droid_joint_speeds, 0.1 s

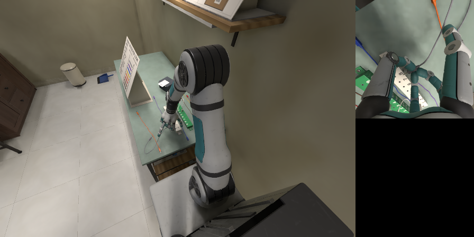R joints 6 24 121 16 39 -28, 494 -4 57, -3 18 -98, 99 15 0, 8, tips 0 -11 132, 89 -29 145, 7 9 132, -8 10 132, -89 -29 145. Torso joints 640. Base. Head -25 51. Camera 11 154 780, 57 -27 -78, -42 -91 0

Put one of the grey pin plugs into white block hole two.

[0.02, 0.21, -0.01, 0.14, -0.18, -0.17, 1.00, 0.000, 0.000, 0.000, 0.000, 0.000, 0.000, 0.000, 0.000, 0.000, 0.000, 0.000, 0.000, 0.000, 0.000, 0.000, 0.000, 0.000, 0.000, 0.00, 0.00, 0.00]
